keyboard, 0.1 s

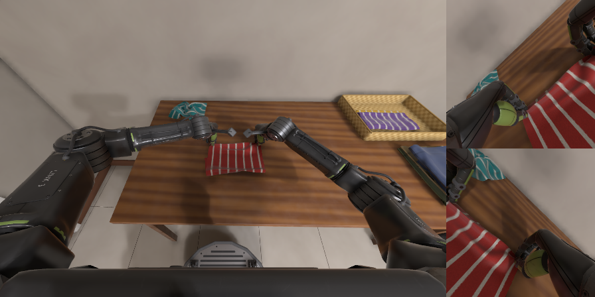R 159 563 470, 0 100 1, -11 -1 99, 0, tips 16 42 122, 20 57 125, 4 57 125, -13 53 121, -28 55 109. L -45 559 474, 0 100 2, -14 2 -99, 0, tips 15 -39 126, 21 -50 126, 4 -50 125, -13 -47 121, -28 -48 110. Base. Head 0 52. Camera 1354, 0 79 61, 100 0 0

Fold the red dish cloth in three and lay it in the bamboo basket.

R> r5 s1 L> r6 s1
